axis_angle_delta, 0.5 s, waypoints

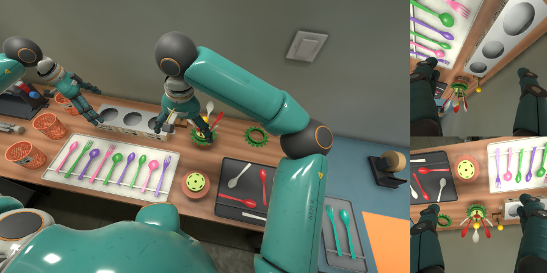R 371 17 1167, 0 0 -100, 0 100 0, 126, tips 0 -75 146, 12 74 147, -12 74 147. L 457 379 1075, 19 -30 -94, 86 51 1, 126, tips 0 75 145, 12 -74 147, -12 -74 147. Base. Camera 105 -93 1588, 54 10 -84, 25 -97 5

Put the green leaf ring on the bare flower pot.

right position: 4.5 -6.4 -2.4; rotation: -0.11 -0.56 -0.82 2.8; gripper: 11.0; thumb: 0.0 1.7 0.2; index: 0.0 -1.3 0.1; middle: 0.0 -1.3 0.1
left position: 2.9 -4.2 -0.8; rotation: 0.05 -0.55 -0.83 0.3; gripper: 9.8; thumb: 0.0 -1.7 0.0; index: 0.0 2.0 0.0; middle: 0.0 2.0 0.0
